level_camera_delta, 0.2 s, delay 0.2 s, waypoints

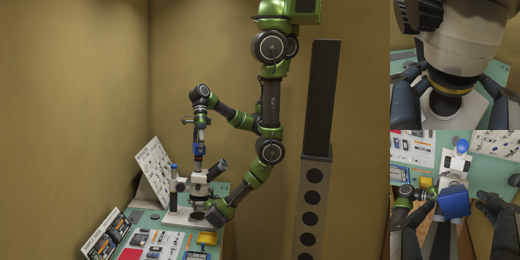R 30 457 1578, -2 100 3, -13 -3 99, 78, tips 0 -48 145, 12 48 147, -12 47 147. L 43 708 1573, -53 16 83, 83 -10 54, 71, tips 0 46 145, 12 -52 146, -12 -32 145. Base. Camera 1591, 1 23 97, 100 -3 0

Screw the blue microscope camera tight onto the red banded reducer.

R500500500500501500491t500505500i500495500m500495500 L500499500500500500485t500486499i500523499m500502500 B501500500
